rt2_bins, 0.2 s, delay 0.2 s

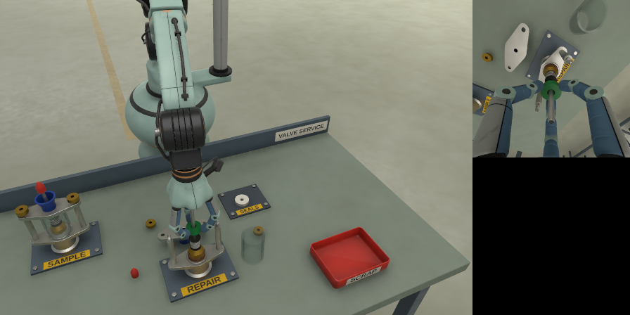R 601 -119 967, 1 0 -100, 100 -2 1, 29, tips 0 -23 146, 20 11 146, -19 11 146. Base. Camera 1126 -243 1566, -73 31 -61, 40 92 0

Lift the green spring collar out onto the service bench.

0 120 128 154 128 128 128 230 128 128 128 128 128 128 128 128 128 128 128 128
